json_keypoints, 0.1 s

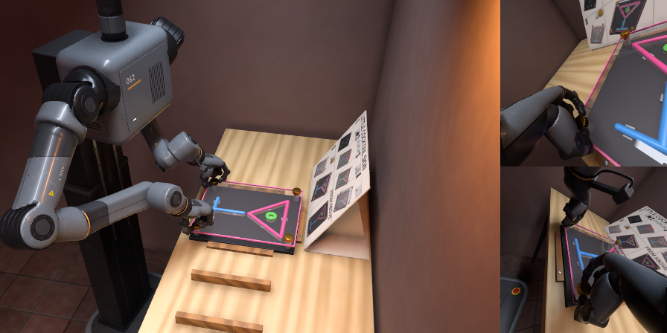R 286 -59 38, -1 1 -100, 42 91 0, 11, tips 17 27 107, 26 66 109, 6 44 74, -13 40 66. L 241 157 37, -1 -1 -100, -38 -92 1, 10, tips 17 -28 108, 26 -66 109, 6 -44 75, -13 -40 67. Base. Camera 798 -937 1006, -29 75 -59, 93 37 1
{"right": {"points": [287.3, -59.3, 157.8, 279.7, -72.6, 37.8, 292.5, -44.6, 37.8], "thumb": [17.1, 27.4, 107.3], "index": [25.7, 65.7, 109.4], "middle": [5.6, 43.9, 74.4], "ring": [-13.1, 39.9, 66.4]}, "left": {"points": [241.9, 158.0, 157.4, 235.3, 143.2, 37.5, 247.0, 171.2, 37.3], "thumb": [17.3, -28.4, 107.9], "index": [25.7, -66.5, 109.1], "middle": [5.6, -44.0, 74.9], "ring": [-13.1, -40.4, 66.8]}, "base": [0.0, 0.0, 0.000]}

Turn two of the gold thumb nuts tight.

{"right": {"points": [284.4, -58.6, 158.7, 273.1, -67.6, 38.7, 294.2, -47.3, 38.8], "thumb": [18.1, 28.4, 106.3], "index": [25.7, 61.7, 107.4], "middle": [5.6, 43.9, 74.5], "ring": [-13.1, 39.9, 65.4]}, "left": {"points": [240.5, 159.1, 157.3, 229.2, 147.7, 37.5, 249.9, 169.5, 37.2], "thumb": [16.5, -28.2, 107.6], "index": [25.7, -62.5, 108.1], "middle": [5.6, -44.1, 74.5], "ring": [-13.1, -40.4, 65.8]}}
